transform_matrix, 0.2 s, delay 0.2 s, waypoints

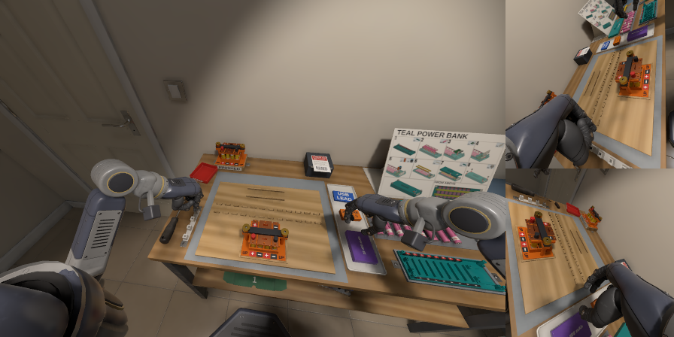R 391 -261 1006, 0 0 -100, 79 62 0, 31, tips 14 24 124, 24 70 126, 7 69 125, -10 40 66, -21 39 59. L 387 232 1003, 0 -1 -100, -73 69 -1, 0, tips 21 -44 80, 18 -48 125, 6 -44 74, -10 -40 67, -22 -39 60. Base. Camera 114 10 1463, 72 9 -69, 13 -99 0
right matrix: -0.619 0.785 0.001 0.391 0.785 0.619 0.004 -0.261 0.002 0.004 -1.000 1.006; gripper: 0.031; thumb: 0.014 0.024 0.124; index: 0.024 0.070 0.126; middle: 0.007 0.069 0.125; ring: -0.010 0.040 0.066; little: -0.021 0.039 0.059
left matrix: -0.688 -0.726 0.003 0.387 -0.726 0.687 -0.007 0.232 0.003 -0.007 -1.000 1.003; gripper: 0.000; thumb: 0.021 -0.044 0.080; index: 0.018 -0.048 0.125; middle: 0.006 -0.044 0.074; ring: -0.010 -0.040 0.067; little: -0.022 -0.039 0.060
base: 0.000 0.000 0.000

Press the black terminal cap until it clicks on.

right matrix: -0.611 0.792 -0.002 0.392 0.792 0.611 -0.001 -0.262 0.001 -0.002 -1.000 1.006; gripper: 0.030; index: 0.024 0.070 0.125; middle: 0.006 0.069 0.125; little: -0.021 0.039 0.058
left matrix: -0.607 -0.794 0.000 0.389 -0.794 0.607 -0.003 0.268 0.002 -0.002 -1.000 1.005; thumb: 0.021 -0.045 0.080; index: 0.017 -0.049 0.124; ring: -0.010 -0.039 0.067
